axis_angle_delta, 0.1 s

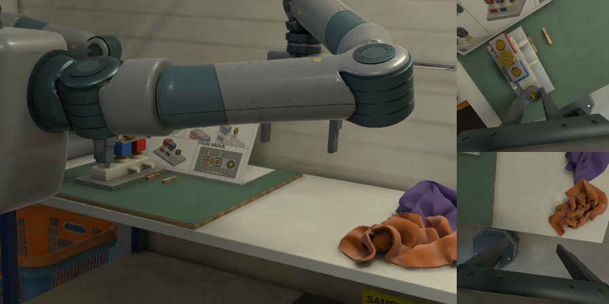R 417 -434 220, 0 0 -100, 0 -100 0, 128. L 524 132 83, 0 0 -100, -36 -93 0, 38. Base. Camera -775 -967 495, 84 49 -23, 51 -86 4

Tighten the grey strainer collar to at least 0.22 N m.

right rotation: -0.81 -0.59 0.01 0.1
left position: 0.1 0.1 0.0; rotation: 0.06 0.06 -1.00 1.0; gripper: 5.2
base: 0.0 0.0 0.0
